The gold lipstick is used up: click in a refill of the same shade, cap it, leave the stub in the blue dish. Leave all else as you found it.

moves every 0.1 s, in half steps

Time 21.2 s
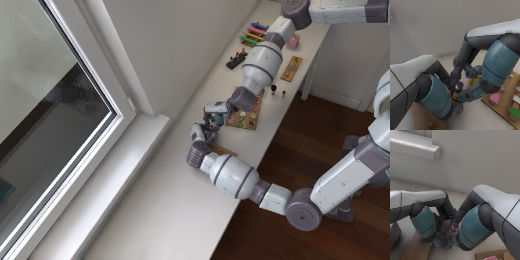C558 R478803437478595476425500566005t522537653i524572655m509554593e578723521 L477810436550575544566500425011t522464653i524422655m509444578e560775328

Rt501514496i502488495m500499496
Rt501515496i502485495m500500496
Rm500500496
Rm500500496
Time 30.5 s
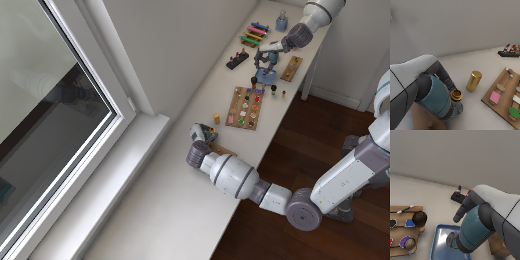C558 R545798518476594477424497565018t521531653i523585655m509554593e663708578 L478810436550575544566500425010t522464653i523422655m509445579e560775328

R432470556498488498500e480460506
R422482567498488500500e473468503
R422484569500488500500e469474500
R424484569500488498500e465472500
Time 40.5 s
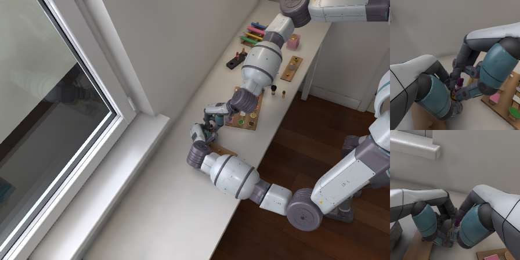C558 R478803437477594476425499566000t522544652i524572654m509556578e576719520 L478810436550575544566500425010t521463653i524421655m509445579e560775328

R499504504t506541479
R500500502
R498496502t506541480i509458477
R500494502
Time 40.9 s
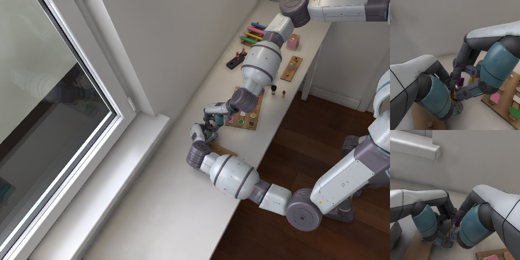C558 R478803437478595476425499566000t521544652i524572654m509556578e576719520 L478810436550575544566500425010t522463653i524421655m509445579e560775328

hold
Rt506540481i508459478
hold
Rt506539482i508460479
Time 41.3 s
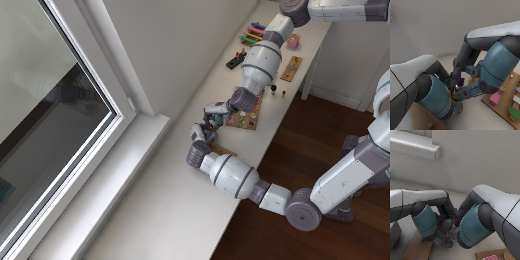C558 R478803437478595476425499566000t521544652i525572655m509556578e576719521 L477810436550575544566500425010t522463653i524421655m509445579e560775328

R500498500t506538482i507461479
R500500500t504529488i505470486
Rt501510497i501489497
Rt500499500i500501500
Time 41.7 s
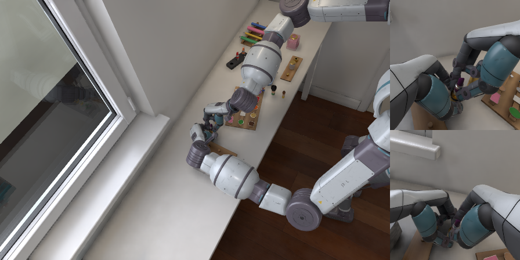C558 R478803437478595476425499566001t521543652i525573655m509556578e576719520 L477810436550575544566500425010t522463653i524421655m509445579e560775328

hold
hold
Rt500500499i500500499
Rt501498500i500502500
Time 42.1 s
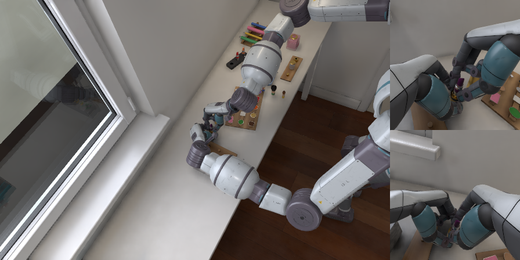C558 R478802437478595476425499566005t520540652i525575655m509556578e576719520 L477810436550575544566500425010t522463653i524421655m509445579e560775328

R500502500t501494500i499507500m500498503
Rt501492501i499509500m500499505
Rt500495501i498506500m500500507
Ri498505500m500500508 Lt501484496
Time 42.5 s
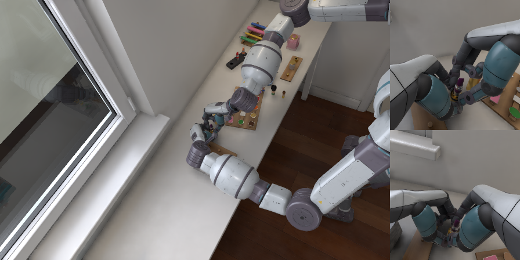C558 R478802437478595476425499566013t521534653i524580654m509555584e576719520 L477810436550575544566500425010t522463653i524421655m509445579e560775328

Ri498505501m500501505
Rm500500503
Rt501499500i499505501m500500503
Ri499505501m500500503
R500502502t501497500i499507501m500500503
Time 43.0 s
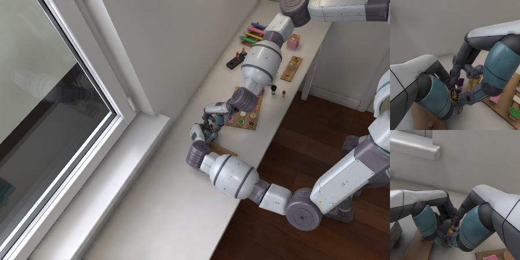C558 R478802437478595476425499566013t521534653i523581654m509555590e576719520 L477810436550575544566500425010t522463653i524421655m509445579e559775328

R501492504t501495500i498509501m500500502e499488504
R503480507i498509501e500480510
R507458516t500495500i498511500e504472523
R518444524t500494500i498512499m500500501e511466537
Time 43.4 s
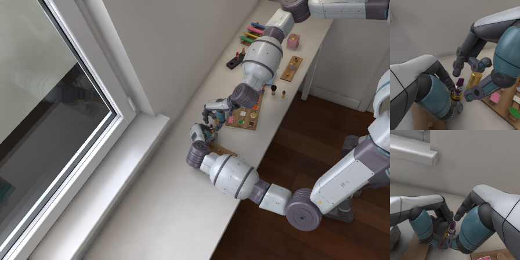C558 R479798438478595476425499566023t522529653i522590655m509555592e576715523 L477810436550575544566500425010t522463653i524421655m509445579e559775328

R527436542i500503499e523460551
R534446555t500497500i500498500e535462562
R537478562498500498500e541480561
R536510558i500497500e541498553
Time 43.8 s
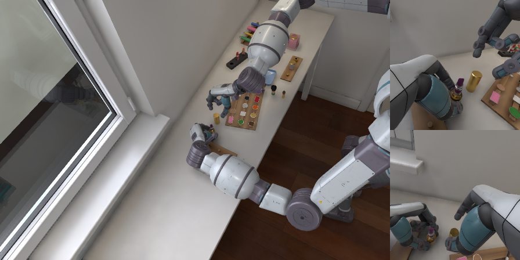C558 R487788451478594476425500567028t522525653i522593655m509555593e583708535 L477810436550575544566500425010t522463653i524421655m509445579e560775328

R524522543e532504537
R513514527
R506506511
hold
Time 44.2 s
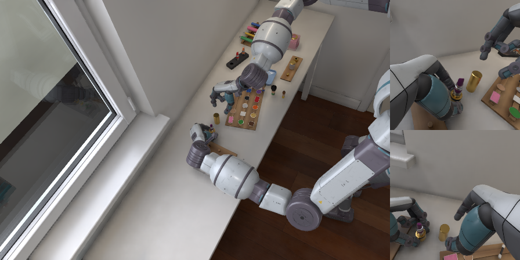C558 R490790456478594476425500566028t522525653i522592655m509555593e588709540 L477810436550575544566500425010t522463653i524421655m509445579e560775328

hold
hold
R492508500t500501500i500499500 Lt502484496
R486518499t500506499i501494499m500500498
R478534496t500501500i500499500m500499500
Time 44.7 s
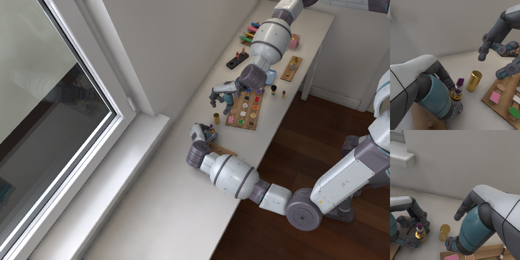C558 R489792455479595476425500566026t522526653i522590654m509555593e587710539 L477810436550575544566500425010t522463653i524421655m509445579e560775328

R475544493t500505499i501494499m500499498e488522479
R480546490t500499501i500501501m500500501e490522480
R488540490t500500501i500499500e493522482
R494532491t500506499i500494499m500500499e496520487
